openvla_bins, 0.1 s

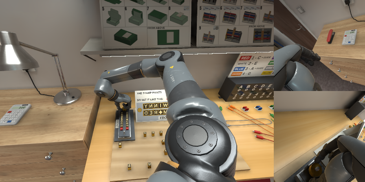R -79 106 776, 0 79 61, 91 -26 33, 18, tips 17 22 123, 26 70 125, 6 43 75, -13 40 67. L -534 104 180, 0 79 61, 78 38 -50, 96, tips 17 13 122, 29 -106 123, 6 -107 125, -18 -107 121. Base. Head -51 38. Camera 1494, 0 -79 -61

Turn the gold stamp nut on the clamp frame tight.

128 128 128 128 128 128 35 128 129 128 128 127 128 128 128 128 128 128 128 128 128 128 128 128 128 255 128 128 128 128 128 128 128 128 128 128 128 128 128 128 128 128 128
